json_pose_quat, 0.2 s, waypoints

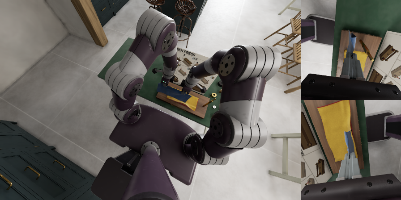R 379 -47 203, -1 0 -100, -100 -1 1, 2. L 377 96 203, 1 0 -100, 100 1 1, 2. Base. Camera -9 23 855, 32 16 -93, 45 -89 0
{"right": {"position": [0.379, -0.047, 0.203], "rotation": [0.003, 0.709, -0.705, -0.005], "gripper": 0.002}, "left": {"position": [0.377, 0.096, 0.203], "rotation": [0.002, 0.704, 0.710, 0.002], "gripper": 0.002}, "base": [0.000, 0.000, 0.000]}

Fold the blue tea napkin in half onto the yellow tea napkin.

{"right": {"position": [0.380, -0.047, 0.203], "gripper": 0.000}, "left": {"position": [0.378, 0.095, 0.202], "gripper": 0.000}, "base": [-0.001, -0.047, 0.002]}
